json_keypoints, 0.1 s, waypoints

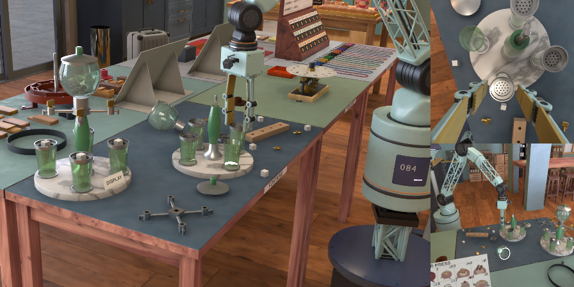R 401 -644 128, 0 1 -100, -66 -75 0, 72. Camera 2210 -547 738, -93 -9 -36, -11 99 5
{"arm": {"points": [400.8, -644.9, 248.4, 431.3, -609.9, 128.6, 370.4, -678.5, 128.2]}}

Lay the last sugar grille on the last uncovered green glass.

{"arm": {"points": [391.4, -656.2, 268.4, 422.1, -621.3, 148.6, 361.0, -689.6, 148.1]}}
